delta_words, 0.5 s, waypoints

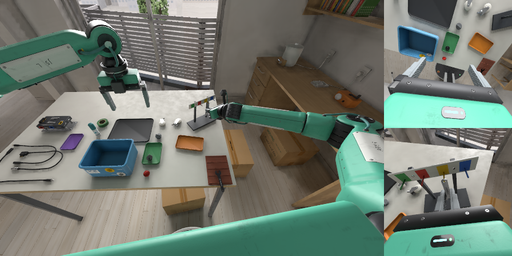R 97 525 627, -45 54 71, 84 0 54, 11. L -222 316 405, 0 100 0, 99 0 16, 110. Camera 635, 0 73 68, 100 0 0

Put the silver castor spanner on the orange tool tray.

R right 22 up 8 near 48 tipnear 9 cw 11 tipleft 5 close 11 L right 0 tipaway 0
